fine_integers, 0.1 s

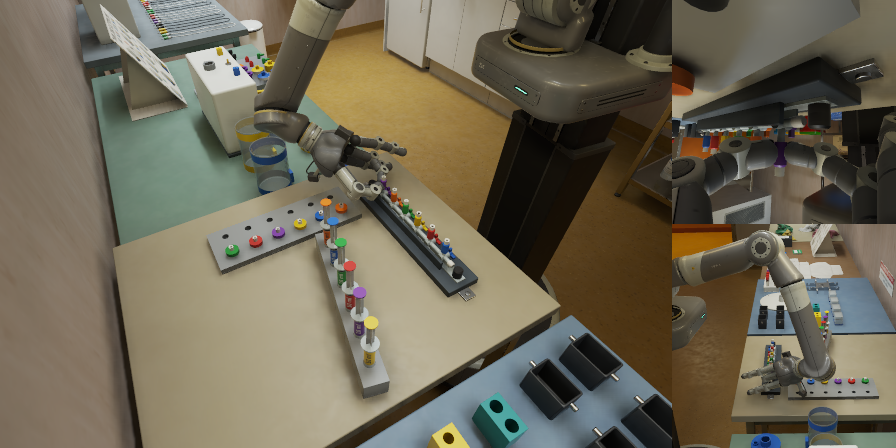R 418 36 57, -68 54 -50, -62 -78 1, 5, tips 0 -18 158, 30 105 172, 0 10 160, -30 101 173. Base. Camera 727 634 599, -22 -68 -70, -94 34 -4
41839,3649,5697,-23332,8161,13486,527,0,-1816,15774,3034,10506,17209,0,1041,16022,-3034,10056,17322,0,0,0

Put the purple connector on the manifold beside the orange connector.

41751,3635,5691,-23242,8296,13557,0,0,-1716,15674,3034,10806,17009,0,841,15922,-3034,10002,17348,-19,2,0
